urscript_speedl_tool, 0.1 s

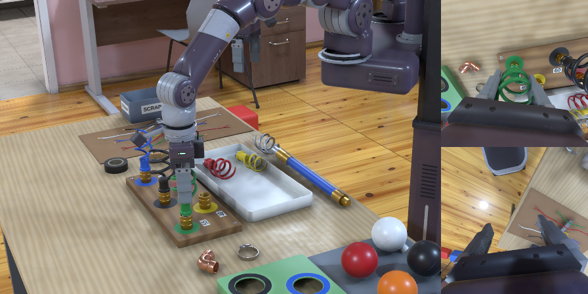R 51 625 2048, 0 100 0, -47 0 -88, 94. L -105 696 1383, 1 100 1, -8 -1 100, 55. Camera 803, -2 40 92, 100 4 0

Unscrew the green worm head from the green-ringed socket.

speedl(in_tool([0.000, 0.000, 0.000, 0.00, 0.00, 0.00]), a=5) # right
rq_move(0) # right
speedl(in_tool([0.000, 0.001, 0.009, 0.00, -0.01, -0.03]), a=5) # left
rq_move(74) # left
